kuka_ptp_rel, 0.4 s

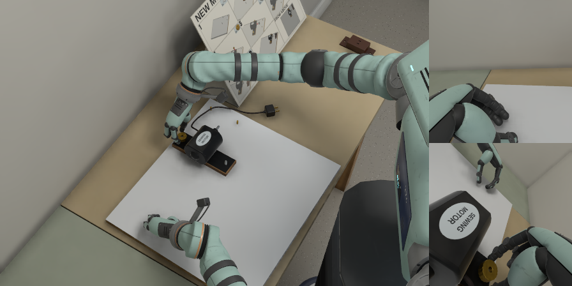R joints 41 43 -17 68 97 -79 -26, 581 -304 49, 1 1 -100, 61 79 1, 14, tips 2 17 105, 23 50 106, 5 38 64. L joints 58 20 -63 71 32 -42 105, 585 -68 33, 6 -62 -78, -100 -8 -2, 20, tips 12 -23 104, 17 -55 105, 3 -56 105. Torso joints 223. Base. Camera 393 618 1336, 6 -58 -82, -99 -10 0

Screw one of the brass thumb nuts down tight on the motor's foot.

R: GRIP(0.0)
R: SET_thumb({thumb_x 14.4, thumb_y 17.3, thumb_z -2.9})
R: SET_index({index_x -10.4, index_y -19.4, index_z -7.5})
L: PTP_REL {A1 0.00, A2 -0.01, A3 0.01, A4 0.02, A5 -0.02, A6 -0.05, A7 0.02}
L: GRIP(29.8)
